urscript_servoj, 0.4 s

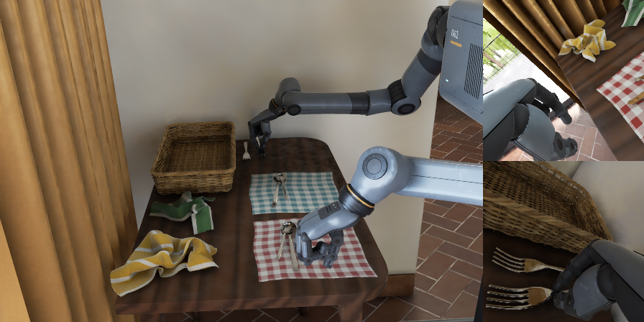R joints 4 34 -1 90 13 -62 37, 565 -490 31, 1 0 -100, 86 -51 1, 0, tips 15 39 123, 24 54 125, 6 45 63, -14 43 56. L joints 0 70 -26 126 30 -55 53, 503 300 103, 0 -1 -100, -100 1 0, 10, tips 17 -28 124, 25 -65 124, 6 -44 75, -13 -40 66. Torso joints 659. Base. Camera 647 1064 648, -1 -92 -40, -100 3 -4
servoj([0.0749, 0.6020, -0.0092, 1.5624, 0.2349, -1.0804, 0.6436]) # right
rq_move(255) # right
set_thumb([0.015, 0.039, 0.123]) # right
set_index([0.024, 0.054, 0.125]) # right
set_middle([0.006, 0.045, 0.063]) # right
set_ring([-0.014, 0.043, 0.056]) # right
servoj([-0.0065, 1.2293, -0.4572, 2.1946, 0.5192, -0.9686, 0.9240]) # left
rq_move(229) # left
set_thumb([0.017, -0.028, 0.124]) # left
set_index([0.025, -0.065, 0.124]) # left
set_middle([0.006, -0.044, 0.075]) # left
set_ring([-0.013, -0.040, 0.066]) # left
set_torso([0.659])
set_base([0.000, 0.000, 0.0000])

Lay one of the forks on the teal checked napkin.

servoj([0.0580, 0.5975, -0.0069, 1.6153, 0.2249, -1.1167, 0.6558]) # right
set_thumb([0.021, 0.053, 0.118]) # right
set_index([0.023, 0.039, 0.118]) # right
set_ring([-0.013, 0.043, 0.056]) # right
rq_move(227) # left
set_base([0.000, 0.000, 0.0005])
